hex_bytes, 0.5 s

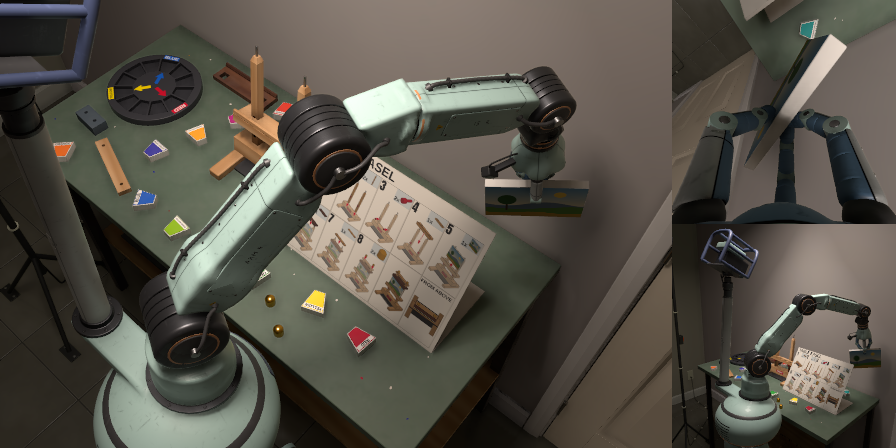R 351 972 781, 20 97 15, 13 -18 97, 10, tips 0 -19 145, 6 8 142, -6 8 142. Base. Camera 1304, 0 81 58, 100 0 0

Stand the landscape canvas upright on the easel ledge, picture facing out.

A8C6A634D82C81499BFFF800800800800800800800800800800800800
